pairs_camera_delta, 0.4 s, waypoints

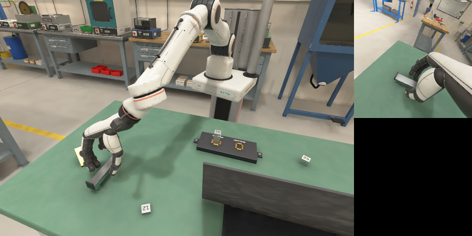R -233 155 577, -10 94 33, -94 -19 28, 47, tips 21 32 176, 34 101 178, 9 101 178, -14 57 94, -30 55 85. Base. Camera 494, 1 -84 -55

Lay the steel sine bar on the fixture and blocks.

position x=+0 y=+9 z=+5 rotation rx=-0.3 ry=-0.1 rz=+0.1 grip=-1 thumb thumb_x=+0 thumb_y=+0 thumb_z=+0 index index_x=+0 index_y=+0 index_z=+0 middle middle_x=+0 middle_y=+0 middle_z=+0 ring ring_x=+0 ring_y=+0 ring_z=+0 little little_x=+0 little_y=+0 little_z=+0 | base forward=+0 left=+0 turn_left=+0.0
